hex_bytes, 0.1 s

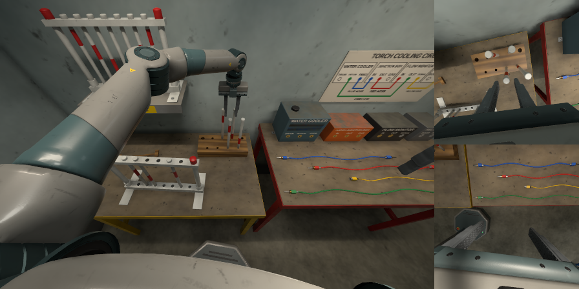R 582 345 193, 0 100 0, 99 0 -15, 128. L 71 479 619, 0 100 0, 100 0 -5, 42. Base. Camera 826, 0 76 65, 100 0 0

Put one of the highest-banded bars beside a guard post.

8008008008008008000007FB7FC834800800800AB0800800800
